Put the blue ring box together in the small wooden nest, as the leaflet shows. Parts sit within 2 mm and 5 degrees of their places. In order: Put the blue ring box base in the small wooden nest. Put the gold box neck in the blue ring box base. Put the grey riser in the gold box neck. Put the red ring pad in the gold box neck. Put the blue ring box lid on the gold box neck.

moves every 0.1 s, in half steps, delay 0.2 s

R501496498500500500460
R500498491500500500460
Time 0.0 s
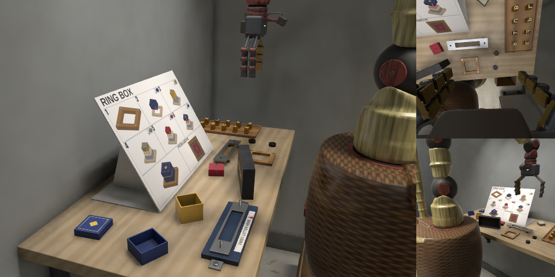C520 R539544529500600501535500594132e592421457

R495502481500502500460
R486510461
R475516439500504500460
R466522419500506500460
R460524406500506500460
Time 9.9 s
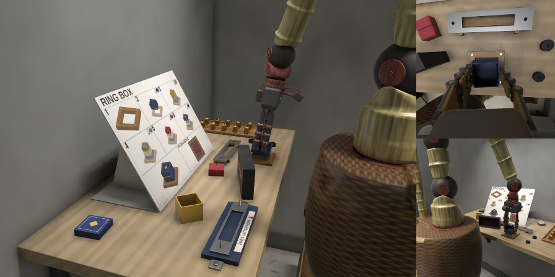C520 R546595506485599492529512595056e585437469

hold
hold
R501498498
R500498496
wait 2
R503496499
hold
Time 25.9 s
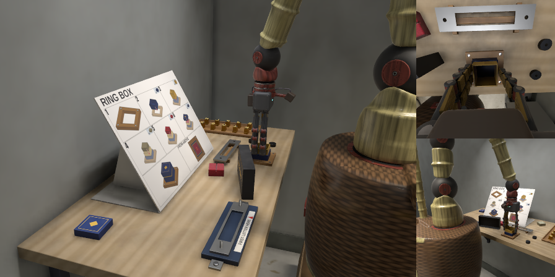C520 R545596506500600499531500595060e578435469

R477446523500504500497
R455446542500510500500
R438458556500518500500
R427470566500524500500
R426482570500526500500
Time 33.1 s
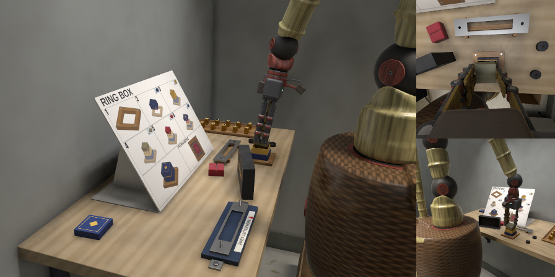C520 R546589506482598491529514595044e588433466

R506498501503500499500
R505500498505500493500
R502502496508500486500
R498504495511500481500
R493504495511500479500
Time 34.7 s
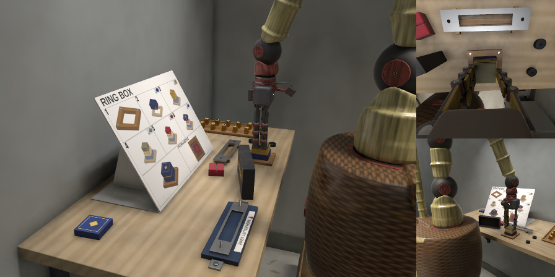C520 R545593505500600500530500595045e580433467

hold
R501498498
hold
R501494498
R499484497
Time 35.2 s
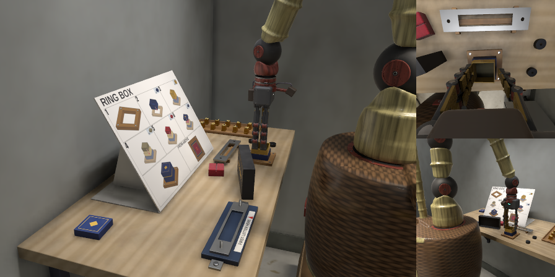C520 R545593505500600500530500595055e580433467

R489470491
R474456480500496500500
R456448465500492500500
R439446456500488500500
R427454446500486500500
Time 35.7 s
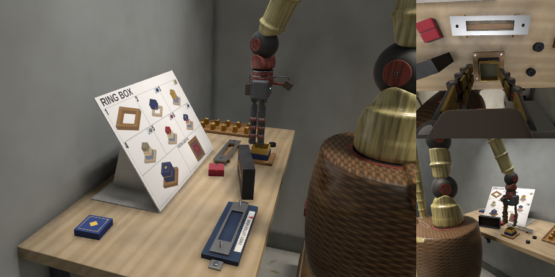C520 R541586503500600501528499596055e581431463

R422464444497484501500
R424484440497482501500
R427506442497482501500
R435530445499484502500
R445544452499486502500
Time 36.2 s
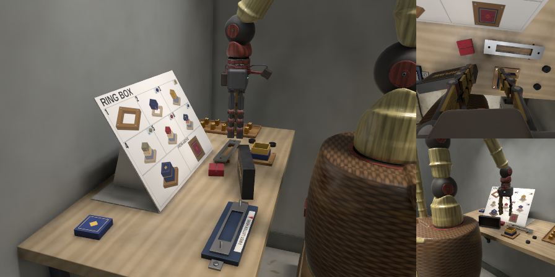C520 R519579487501600501513499599055e576429454

R460548463499488502500
R473546473497492501500
R485536485497496503500
R494524493
R500512500
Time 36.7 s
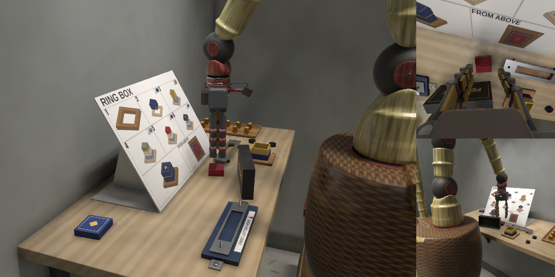C520 R509590478501600500505500600055e563435454

hold
R502500501
hold
hold
hold
hold
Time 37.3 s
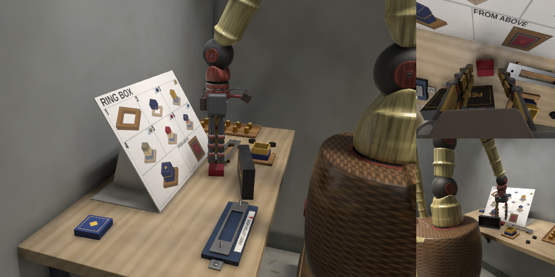C520 R508592478500600500504500600055e561437455

R504496502
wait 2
R502498501
hold
R502500501
R502506501502498501500
R503516499
R503528497500498500500
R503536499
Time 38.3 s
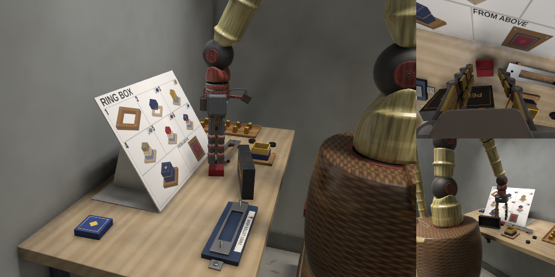C520 R508593478500600500504500600055e561437455

R502528501
R504516502500500500484
R504504500
R504502500
hold
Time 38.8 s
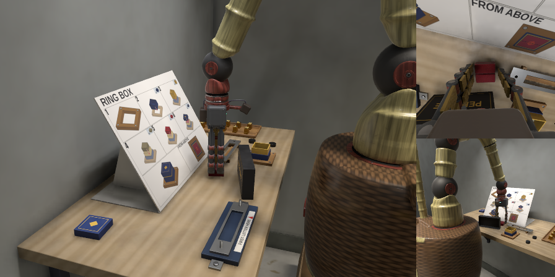C520 R508601478500600500503500600056e556441457

hold
hold
hold
hold
hold
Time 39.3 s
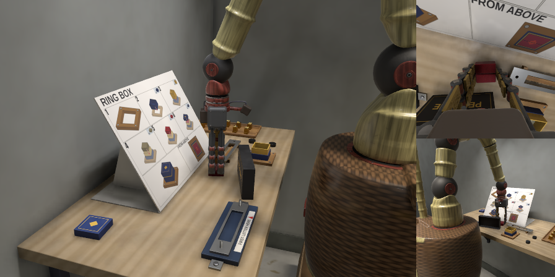C520 R508601478500600500503500600045e556441457

R502486501
R503474503
R510458517499502502500
R518446534498504504500
R528440556496508505500
R538442572495512507500
R555454574493516510500
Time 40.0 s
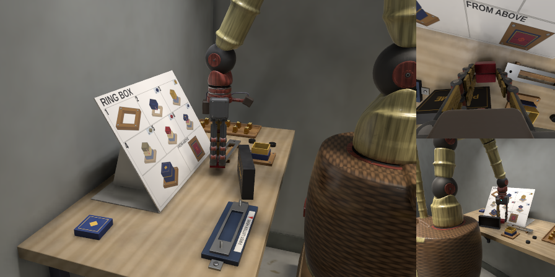C520 R510594481499600500504500600045e562437457

R569462567493518510500
R581468553493520510500
R586472542493520510500
R588484534494516508500
R581498529495514507500
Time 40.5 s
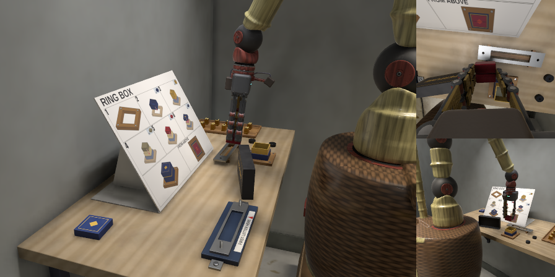C520 R528582499488599494520509598045e583429460

R565512522497510503500
R548522515497506501500
R531524509498504499500
R518520504
R509512500
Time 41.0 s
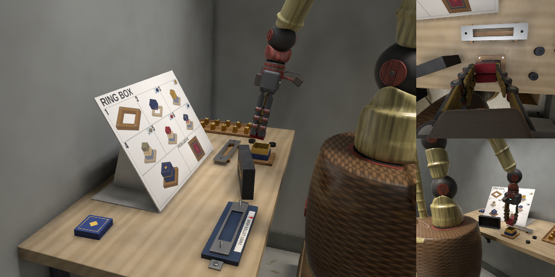C520 R544583505482598491528514595045e590430463

hold
R501498498
R501498498
hold
hold
hold
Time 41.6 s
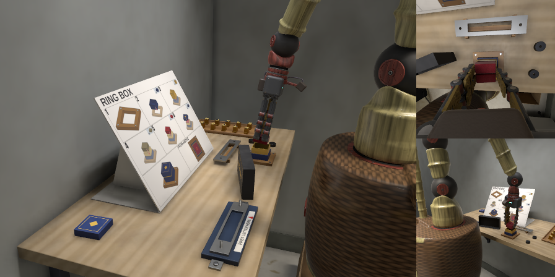C520 R546587506482598491529514595045e589431465

hold
R502496496
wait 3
R502504496
R502512496e489506515
R501512498e489508515
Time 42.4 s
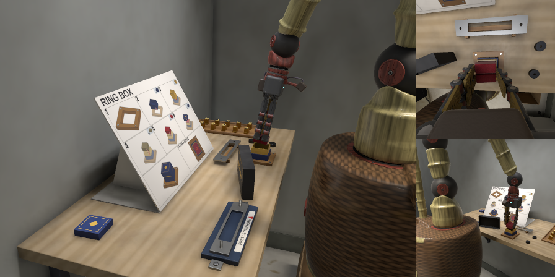C520 R546587506482598491529514595045e589432465

R503508499e491506511
R504504500e496504505
R506498501e498502504
R506498501501500498500e495500502
R504498500505500493500
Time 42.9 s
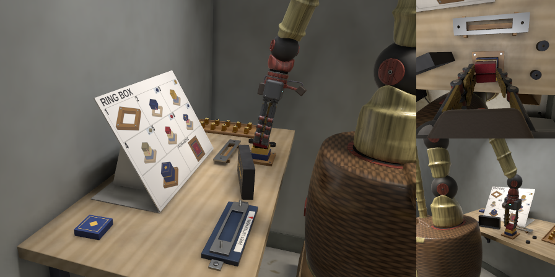C520 R546590506482598491529514595045e588433467

R502502496508500486500
R496504494511500481500
R494506493511500479500
R493506495511500481500
R495506498507500488500
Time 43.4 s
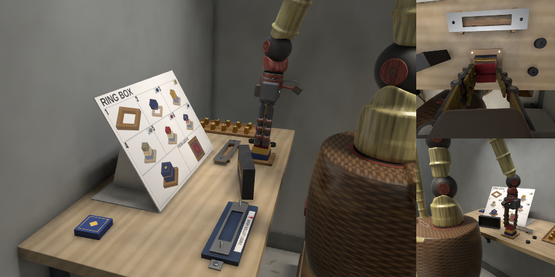C520 R546591505495600497530504595045e582432467

R496508498
hold
hold
hold
R500498500
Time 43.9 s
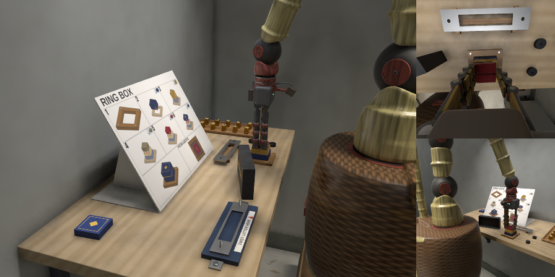C520 R545593505500600501530499595045e579433467

R498498499500500500511
hold
hold
hold
hold
hold
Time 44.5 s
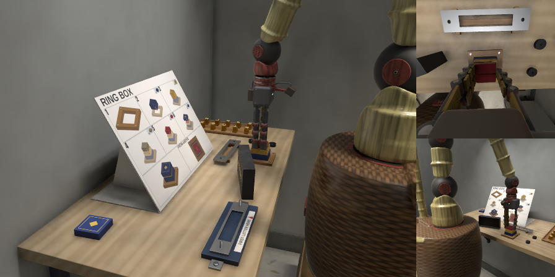C520 R544593505500600500530500595045e579433467

hold
R502486496
R497474492500500500513
R485456478
R472446459
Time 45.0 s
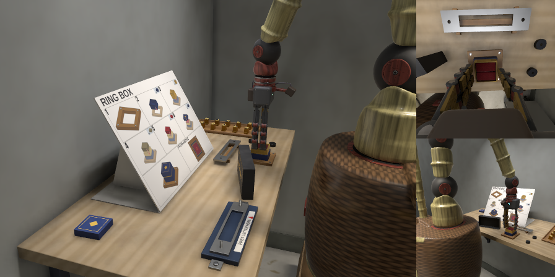C520 R544591505500600500530500595056e580431466

R455442439
R443448425498498499500
R436458417
R433468414
R431480413499498502500
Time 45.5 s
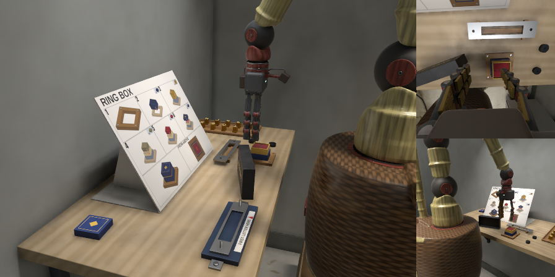C520 R533579491501600501530499595069e583426453

R431490413
R430498410497498501500
R430504410
R432508411497498501500
R435510410
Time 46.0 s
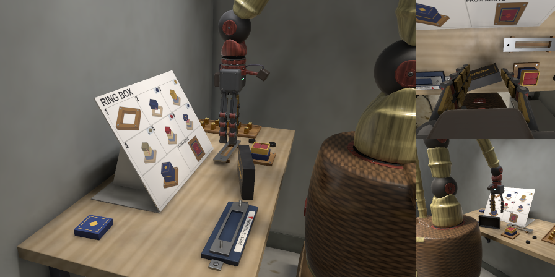C520 R517575471501600502529498596069e578426446

R436506406
R436502406497498503500
R438498407
R438498407497498501500
R438496407497498501500
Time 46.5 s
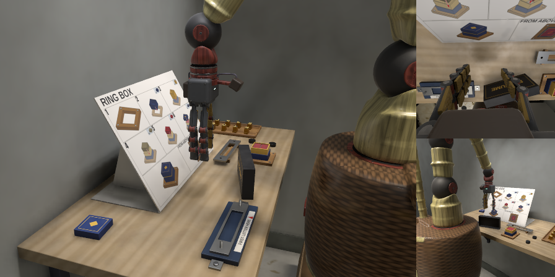C520 R498577447501600501527499596069e566429439

R435496408
R433498409497498501500
R429502412
R424508420499498502500
R418514429
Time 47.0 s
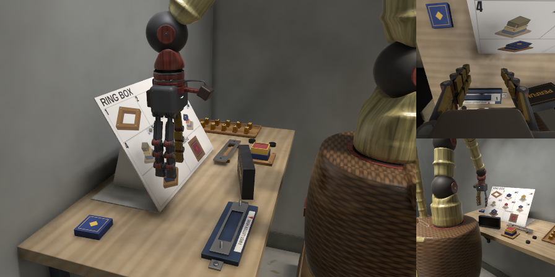C520 R479577421501600501526499597069e552436427

R411526443497498503500
R409536458
R411544474
R420548489499498502500
R435542500
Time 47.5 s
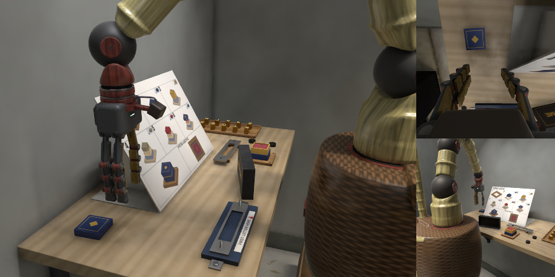C520 R458582407501600500524499597069e538446421

R452536505
R471524507
R484514506
R492504503
hold
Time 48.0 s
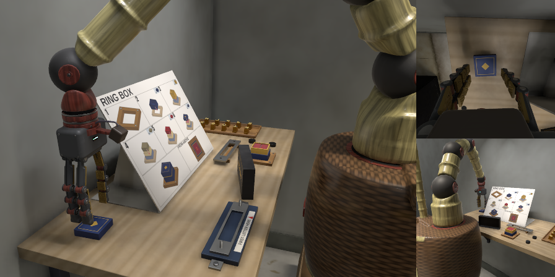C520 R442593406501600500524500597069e524461420

hold
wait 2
R504496502
R505496504
hold
hold
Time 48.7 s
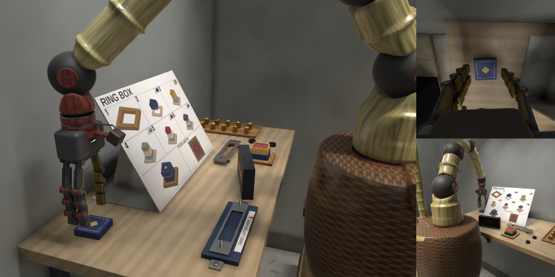C520 R441594406500600500524500597069e524461420

hold
R504506500
R504516500
R504530500
R503536499
R504530500
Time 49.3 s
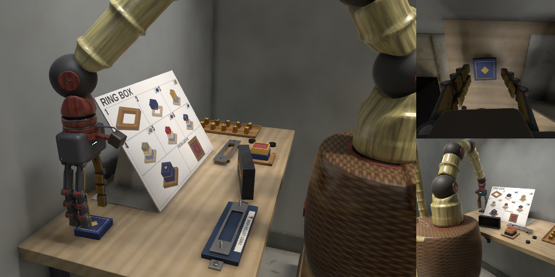C520 R441597406500600500524500597069e522463419

R504514500500500500483
R504504502
hold
R502498501
hold
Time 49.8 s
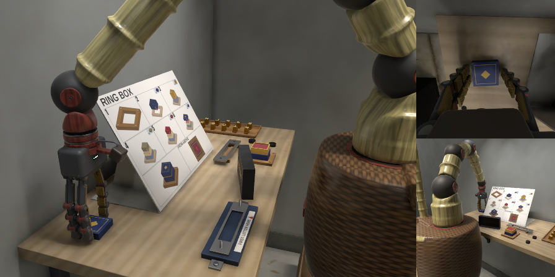C520 R441603406500600500524500597069e521466419

hold
hold
hold
R504496502499500502494
hold
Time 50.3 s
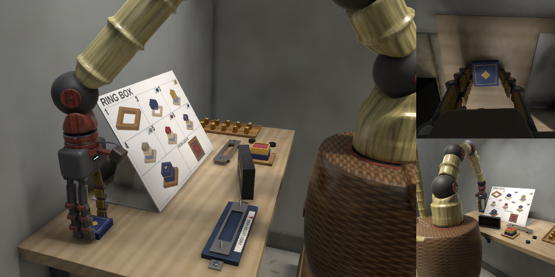C520 R441603406500600500524500597057e521466419

hold
R504486502
R508472501
R526450501
R549436502
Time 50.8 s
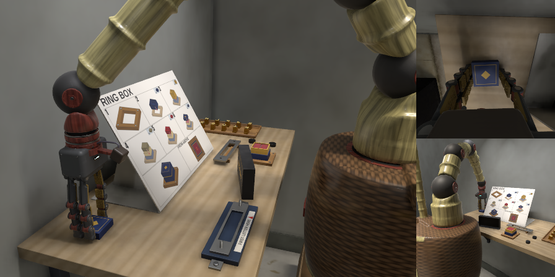C520 R441602406500600500524500597056e522464419

R572428505
R590430509500500500500
R598436517497502501500
R600444526497502501500
R598456545
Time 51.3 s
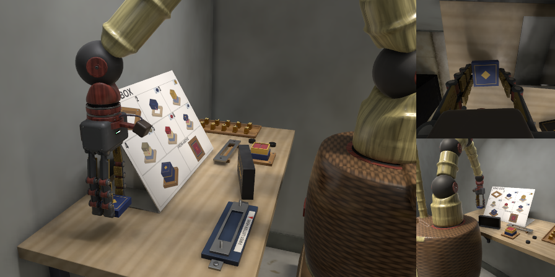C520 R455588406498600500524501597056e535450421

R594468559500500500500
R585478575499502502500
R580484586499502502500
R573484593497502503500
R567484595498502504500
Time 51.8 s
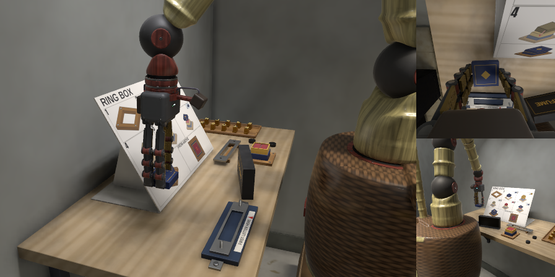C520 R480578418495600498525503597056e556434428

R567480595499502502500
R567478595499502502500
R567478595499502502500
R567480595501502503500
R567486595501502503500
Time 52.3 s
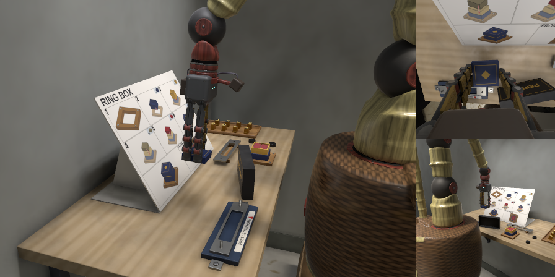C520 R499573444491599495526507596056e576426439

R568492593498502504500
R570500594498502504500
R569506596499502502500
R570514594501502503500
R568520593501502503500
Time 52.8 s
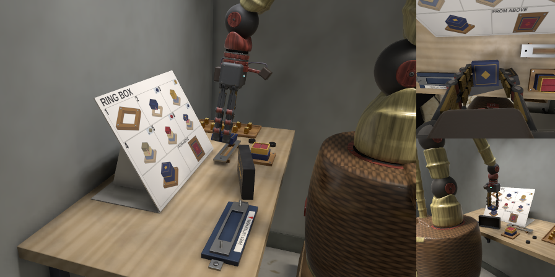C520 R517572468487599493527511596056e588424445

R569528592501502503500
R568532589500502500500
R565536585500502500500
R560536581502502501500
R553534569502502501500
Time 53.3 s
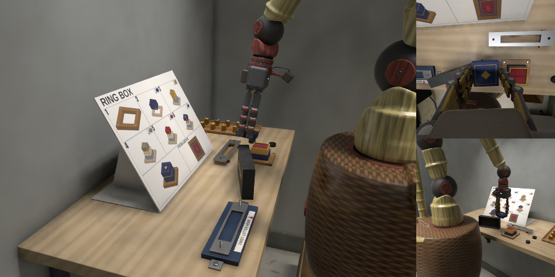C520 R533578489484598492528513595056e590427452

R543530556
R531524538
R520518524
R510510511
R505506502500500500500
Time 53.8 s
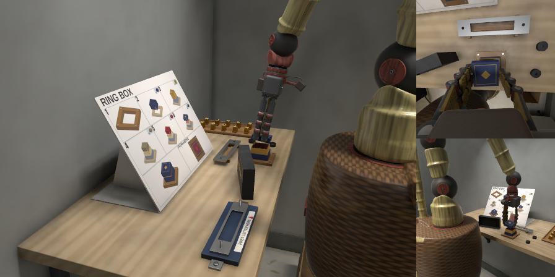C520 R546586505483598491529513595056e589432463

hold
R500498500
hold
hold
hold
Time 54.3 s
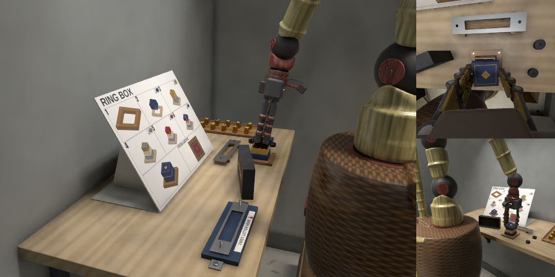C520 R547588507483598492529513595056e589433465

hold
R502498496
hold
hold
R501496498
hold
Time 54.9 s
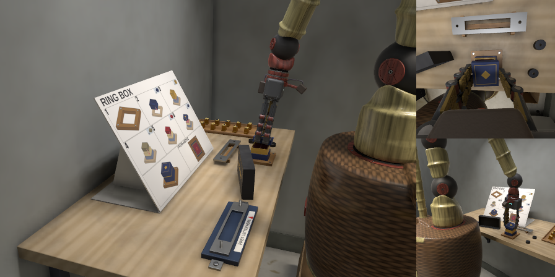C520 R547588507483598492529513595056e589433465

hold
R501504498
R499512497
R499512497
R501508498
R502502496
R498500495501500498500
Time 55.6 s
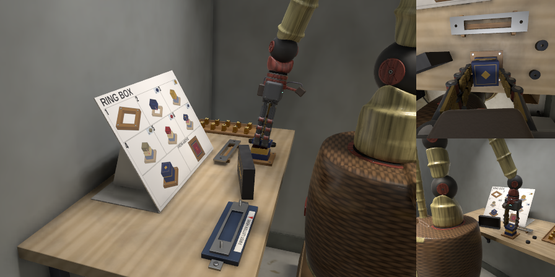C520 R546591507483598492529513595056e588434467

R493498495503500497500
R492500494504500495500
R496502494505500489500
R498504495507500484500
R497504497510500482500
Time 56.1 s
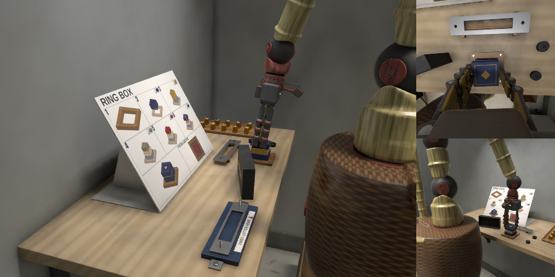C520 R545592505488599494530509595056e585434467

R497506497510500482500
R501508498507500490500
R503510499
R504506500500500500500
R504504500
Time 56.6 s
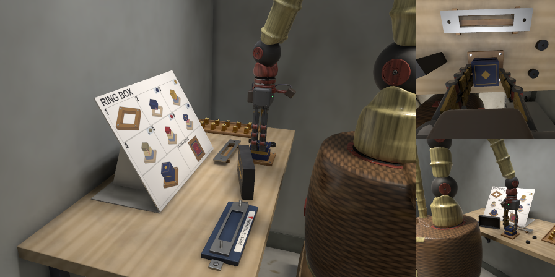C520 R544594505499600500530500595056e579434467

hold
hold
hold
R500498496500500500510
R500498496500500500509
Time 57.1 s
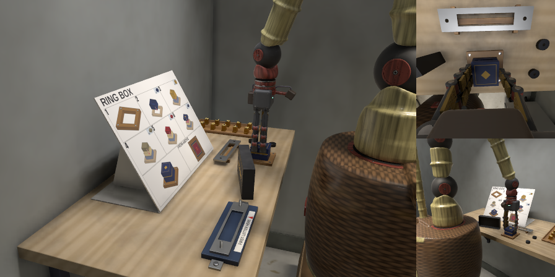C520 R545595505500600500530500595057e578435468

hold
hold
R503498499
hold
R503496499
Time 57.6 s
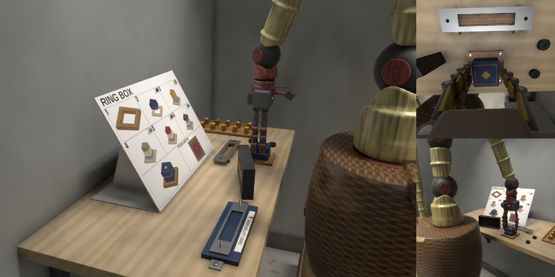C520 R544595505500600500530500595066e578435468

R501486498
R501472498500500500524
R501452498
R503434499
R507416494
R511406490
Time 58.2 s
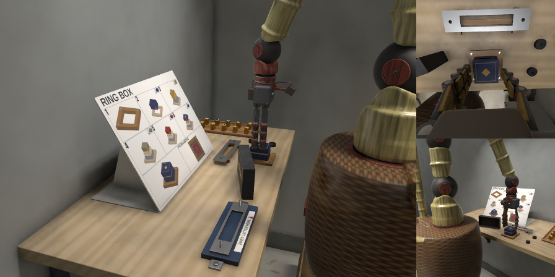C520 R544590505500600500530500595066e581432465

R517410481
R521426477
R526454470
R529480469
R523500477
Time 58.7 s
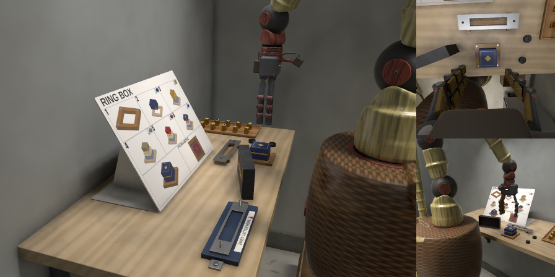C520 R548568501499600501530500595090e597422447

R515508487
hold
R503502499
hold
hold
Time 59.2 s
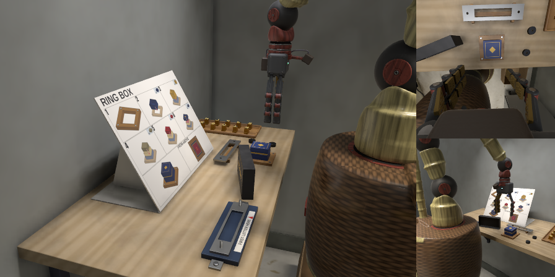C520 R552568497500600500530500595090e599422445

hold
hold
hold
hold
hold
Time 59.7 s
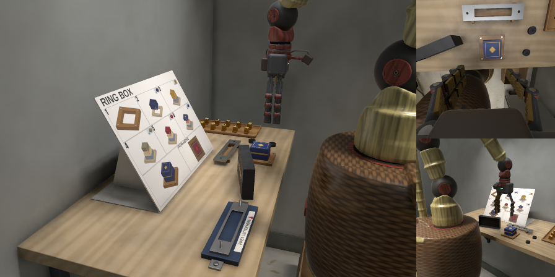C520 R552568497500600500530500595090e599422445

hold
hold
hold
hold
hold
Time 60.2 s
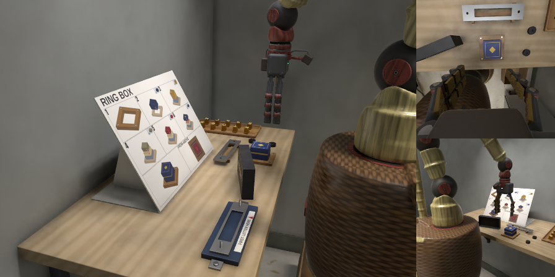C520 R552568497500600500530500595090e599422445

done
